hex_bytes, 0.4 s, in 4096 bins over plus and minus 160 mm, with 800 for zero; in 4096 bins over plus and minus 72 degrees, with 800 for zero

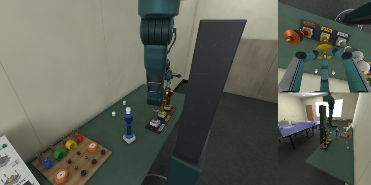R 192 445 878, 1 100 0, -71 0 -70, 14, tips 0 -16 151, 13 7 151, -14 8 151. Base. Camera 697, 0 47 88, 100 -1 0

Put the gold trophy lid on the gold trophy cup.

800800800800800800C9680073382E8D987B83F72B876841800800800
